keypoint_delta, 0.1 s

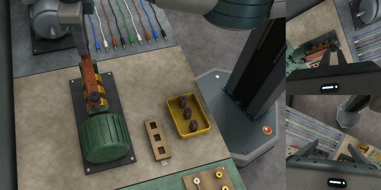R 59 364 835, 0 100 0, 52 0 -85, 128. L -150 570 512, 0 100 0, -2 0 100, 25. Camera 763, 1 85 53, 100 -2 0

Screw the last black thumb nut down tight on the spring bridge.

R500500500500500499500500499 L500500499512500472489500528
